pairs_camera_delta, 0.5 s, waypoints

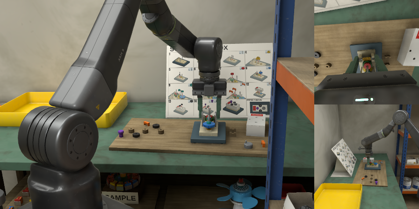R 178 34 1212, 4 95 30, 98 1 -18, 47. Base. Camera 467, -4 -95 -30

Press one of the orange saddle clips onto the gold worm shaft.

position x=+0 y=-6 z=-2 rotation rx=-0.5 ry=+0.5 rz=+0.1 grip=+15 | base forward=+0 left=+0 turn_left=+0.0
